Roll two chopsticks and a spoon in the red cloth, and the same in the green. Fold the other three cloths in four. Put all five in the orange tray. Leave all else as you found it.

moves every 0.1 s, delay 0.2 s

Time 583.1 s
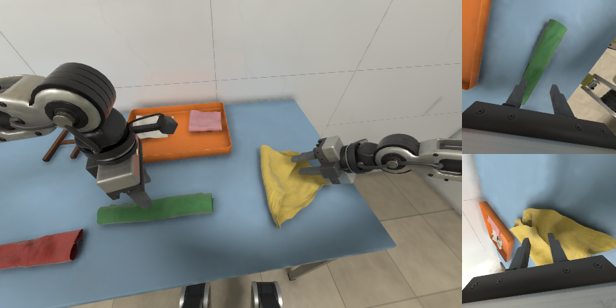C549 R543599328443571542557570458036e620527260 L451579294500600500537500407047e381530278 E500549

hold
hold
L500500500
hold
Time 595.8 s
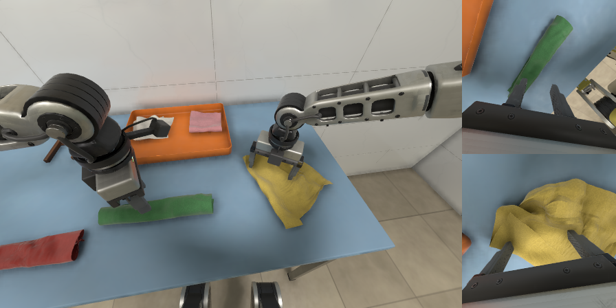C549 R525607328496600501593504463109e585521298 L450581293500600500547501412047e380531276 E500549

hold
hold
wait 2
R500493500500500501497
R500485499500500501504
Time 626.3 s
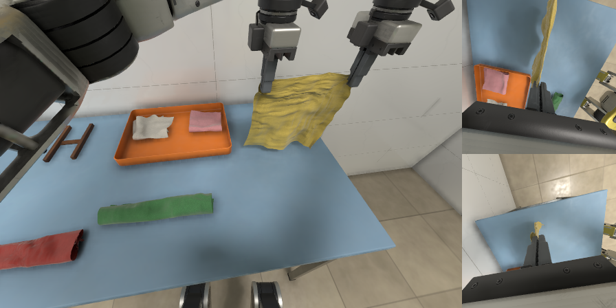C549 R568549351500600500515500401002e597503285 L515549343499600500514500401002e457509302 E500549

hold
hold
hold
hold
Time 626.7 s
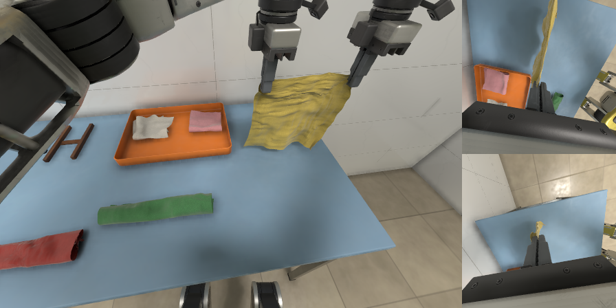C549 R568549351500600500515500401002e597503285 L515549343499600500515500401002e458509302 E500549

hold
hold
hold
hold
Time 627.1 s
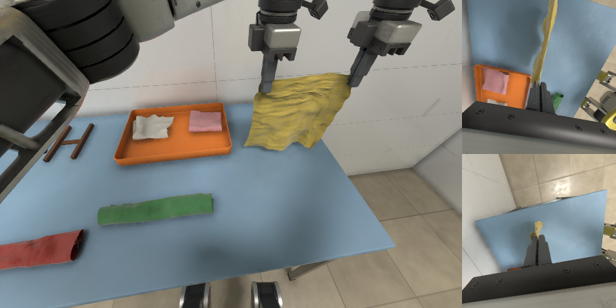C549 R568549351500600500515500401002e597503285 L515549343499600500515500401002e458509302 E500549

hold
hold
hold
hold
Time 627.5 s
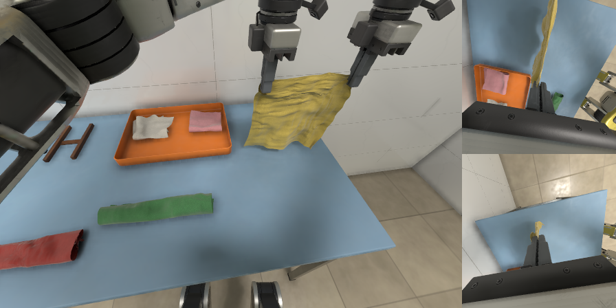C549 R568549351500600500515500401002e597503285 L515549343499600500515500401002e458509302 E500549

hold
R499500492 L499500492
R498500484 L498500484
R498499476 L496500475
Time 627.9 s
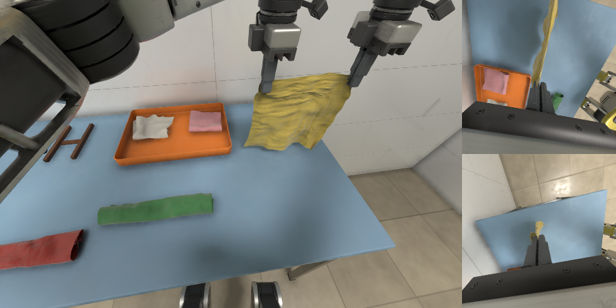C549 R567550349500600500515500401002e598503284 L515549342499600500514500401002e456509302 E500549

R497499471 L496500470
R496500468e517498480 L495500469
R496500468 L495500469
R495500468 L495500469
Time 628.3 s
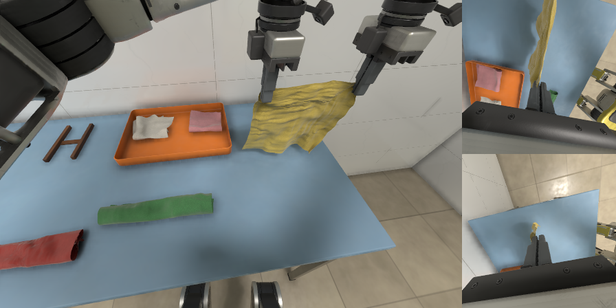C549 R566549340500600500515500401002e603503280 L514549332500600501514501401002e450508304 E500549

R495500469 L494501469
R494501468 L493501469
R494502467 L493502468
R494503467 L493503468
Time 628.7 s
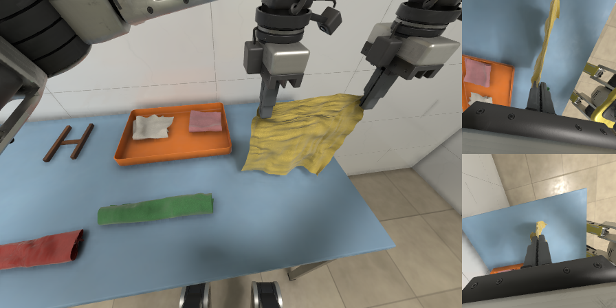C549 R564550325500600500515500401002e610504270 L511549317500600501515501401002e441508304 E500549

R494503469 L493504470
R494504474 L494504474
R495505479e505500490 L495505480
R497506485 L497507485
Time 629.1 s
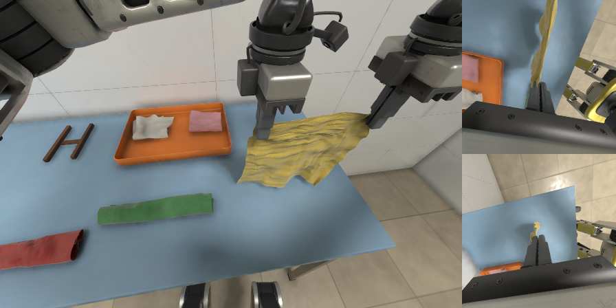C549 R561551313500600500515500401002e614506266 L508550306499600501515501401002e438508304 E500549

R498507489 L498508489
R499509492 L498509494
R499510496 L499510498
R500511505 L499511505
